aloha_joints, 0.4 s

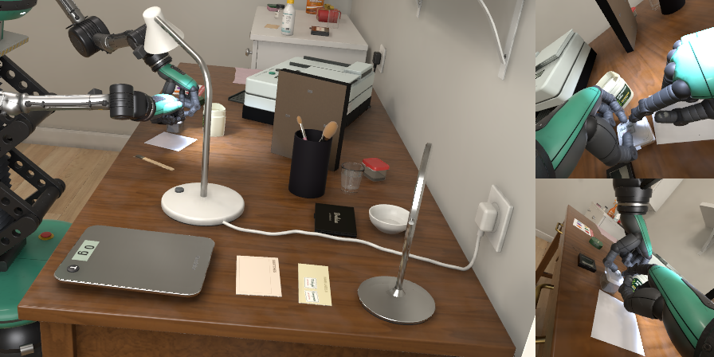R joints 14 31 -7 92 93 -60 -71, 511 -172 27, 24 44 -86, 40 77 50, 0, tips 33 78 95, 29 110 121, 5 40 64, -10 37 59, -22 38 55. L joints 41 1 -51 87 0 -76 52, 533 -93 33, 3 -11 -99, -100 6 -4, 11, tips 16 -23 106, 19 -54 108, 6 -44 66, -10 -41 59, -22 -41 54. Torso joints 226. Base. Camera 703 -1548 529, 4 91 -41, 100 0 9
[0.712, 0.015, -0.893, 1.512, 0.000, -1.333, 0.906, 0.12, 0.016, -0.023, 0.106, 0.019, -0.054, 0.108, 0.006, -0.044, 0.066, -0.010, -0.041, 0.059, -0.022, -0.041, 0.054, 0.252, 0.548, -0.127, 1.600, 1.621, -1.045, -1.248, 0.00, 0.033, 0.078, 0.095, 0.029, 0.110, 0.121, 0.005, 0.040, 0.064, -0.010, 0.037, 0.059, -0.022, 0.038, 0.055, 0.226, 0.000, 0.000, 0.000]

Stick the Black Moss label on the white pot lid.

[0.712, 0.015, -0.893, 1.515, -0.001, -1.335, 0.906, 0.08, 0.016, -0.025, 0.106, 0.020, -0.051, 0.106, 0.006, -0.044, 0.066, -0.011, -0.042, 0.059, -0.021, -0.040, 0.055, 0.264, 0.517, -0.157, 1.576, 1.597, -1.021, -1.260, 0.00, 0.033, 0.078, 0.095, 0.028, 0.111, 0.121, 0.005, 0.040, 0.064, -0.010, 0.037, 0.059, -0.022, 0.038, 0.055, 0.226, 0.000, 0.000, 0.000]
